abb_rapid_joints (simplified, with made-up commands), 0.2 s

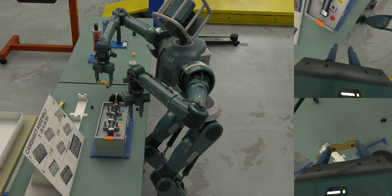R joints 113 56 -115 121 -82 78 15, 386 -224 141, 1 0 -100, -73 68 -1, 75. L joints 105 67 -82 124 107 -104 -30, 345 265 248, 0 0 -100, -100 0 0, 33. Torso joints 324. Base. Camera 727 1570 1229, -26 -79 -55, -95 30 2
T_ROB_R: MoveAbsJ [113.0,55.5,-115.1,121.1,-82.2,78.4,15.2], v10, fine, tool0;
T_ROB_R: g_MoveTo 74.6;
T_ROB_L: MoveAbsJ [104.8,67.1,-82.3,124.4,107.4,-104.0,-29.9], v10, fine, tool0;
T_ROB_L: g_MoveTo 32.9;
Set_torso [324.3];
Set_base [0.0,0.0,0.0];

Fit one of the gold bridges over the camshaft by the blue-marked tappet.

T_ROB_R: MoveAbsJ [114.7,48.1,-110.9,119.2,-76.6,80.4,15.9], v300, fine, tool0;
T_ROB_R: g_MoveTo 68.7;
T_ROB_L: MoveAbsJ [104.6,67.2,-82.4,124.6,107.2,-103.8,-29.9], v10, fine, tool0;
Set_torso [325.8];
